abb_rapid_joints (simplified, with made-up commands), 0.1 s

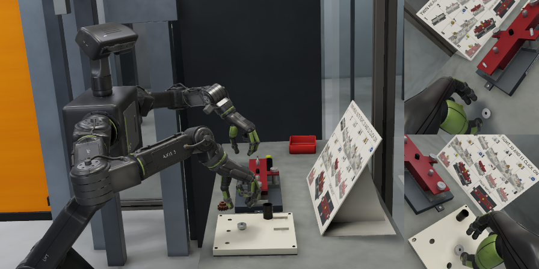R joints 80 77 -74 123 74 -63 28, 441 -280 94, 0 0 -100, 94 35 0, 33, tips 15 23 125, 24 71 125, 6 71 125, -10 40 66, -21 39 59. L joints 62 67 -57 128 63 -72 39, 435 225 74, 0 0 -100, -94 34 0, 34, tips 15 -22 124, 24 -71 126, 6 -71 125, -10 -40 66, -22 -39 60. Torso joints 391. Base. Camera 525 -1689 703, -12 95 -28, 99 10 -7
T_ROB_R: MoveAbsJ [80.0,77.1,-74.3,123.0,74.5,-63.0,28.4], v10, fine, tool0;
T_ROB_R: g_MoveTo 33.5;
T_ROB_R: Set_thumb [15.4,22.6,124.7];
T_ROB_R: Set_index [23.8,71.4,125.4];
T_ROB_R: Set_middle [6.0,70.7,125.3];
T_ROB_R: Set_ring [-9.6,39.9,65.6];
T_ROB_R: Set_little [-21.0,39.1,59.3];
T_ROB_L: MoveAbsJ [61.6,66.9,-57.0,127.7,62.6,-72.3,38.8], v10, fine, tool0;
T_ROB_L: g_MoveTo 33.6;
T_ROB_L: Set_thumb [14.6,-22.4,124.2];
T_ROB_L: Set_index [23.9,-70.6,125.7];
T_ROB_L: Set_middle [5.9,-71.4,125.3];
T_ROB_L: Set_ring [-9.9,-40.4,66.1];
T_ROB_L: Set_little [-21.6,-38.8,59.6];
Set_torso [390.6];
Set_base [0.0,0.0,0.0];

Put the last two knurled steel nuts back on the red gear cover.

T_ROB_R: MoveAbsJ [79.6,77.0,-74.5,122.7,74.1,-62.5,28.4], v20, fine, tool0;
T_ROB_R: Set_thumb [15.3,22.8,124.7];
T_ROB_R: Set_index [24.3,70.9,125.6];
T_ROB_R: Set_middle [6.0,70.8,125.3];
T_ROB_R: Set_ring [-9.6,39.8,65.6];
T_ROB_R: Set_little [-21.6,39.3,58.9];
T_ROB_L: MoveAbsJ [61.3,66.7,-57.2,127.6,62.1,-72.1,38.8], v20, fine, tool0;
T_ROB_L: g_MoveTo 34.0;
T_ROB_L: Set_thumb [14.7,-22.5,124.3];
T_ROB_L: Set_middle [5.9,-72.0,125.2];
T_ROB_L: Set_ring [-9.9,-40.7,66.0];
T_ROB_L: Set_little [-21.3,-38.7,59.6];
